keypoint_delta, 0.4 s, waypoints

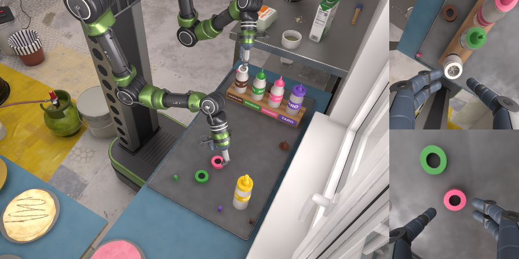R 87 1064 691, 0 100 0, -41 0 91, 61, tips 0 -39 145, 12 39 147, -12 38 147. L 202 913 1065, 0 100 1, -3 1 -100, 42, tips 0 30 145, 12 -29 146, -12 -29 146. Base. Camera 1137, -1 79 61, 100 1 0

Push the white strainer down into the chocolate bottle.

R500500500502500496499500504t500500500i500500500m500500500 L490527463539503572499477554t500500500i500500500m500500500 B500500500
